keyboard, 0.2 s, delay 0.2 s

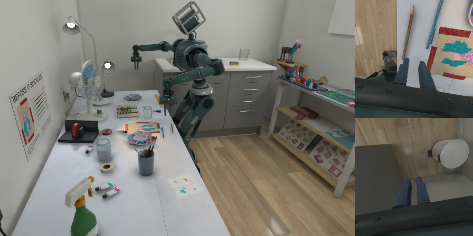R -408 536 2386, -1 100 1, -97 -1 -22, 12. L -41 591 1355, 1 100 1, -99 1 -10, 22. Base. Camera 685, 1 42 91, 100 -3 0

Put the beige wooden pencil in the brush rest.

-
